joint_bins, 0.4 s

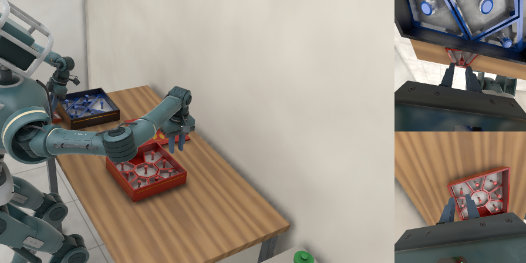R joints 116 54 -109 86 -75 94 -60, 500 -333 176, 1 1 -100, -100 0 -1, 26. L joints 111 78 -116 136 -74 94 56, 233 290 62, -36 0 -93, -1 -100 0, 26. Torso joints 300. Base. Camera -184 -1435 1103, 48 69 -55, 85 -52 9

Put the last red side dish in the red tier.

127 129 127 129 127 126 128 60 121 125 117 127 114 116 129 60 131 128 128 128
